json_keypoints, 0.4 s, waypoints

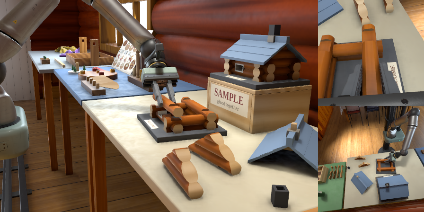R 531 -211 82, -10 -76 -64, -99 13 0, 29. Base. Camera 116 -1075 317, 40 88 -25, 91 -41 1
{"arm": {"points": [542.6, -120.1, 159.8, 555.2, -214.2, 82.5, 506.5, -207.9, 82.4]}, "base": [0.0, 0.0, 0.000]}

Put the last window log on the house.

{"arm": {"points": [542.8, -122.4, 142.5, 541.1, -214.6, 65.1, 521.2, -212.1, 65.1]}, "base": [0.0, -0.1, 0.000]}
